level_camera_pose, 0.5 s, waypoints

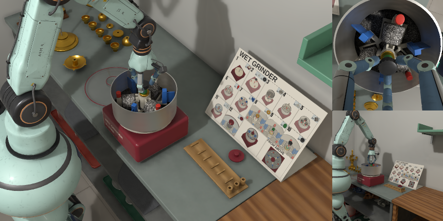R -79 1110 1180, 0 100 0, -94 0 -34, 39, tips 0 -27 146, 24 14 146, -24 14 147. Base. Camera 1365, 0 73 69, 100 0 0
R480777545500600500406500466039t500500500i500500500m500500500 B500500500

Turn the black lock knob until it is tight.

R480778545500600500406500467030t500504500i496498500m505498500
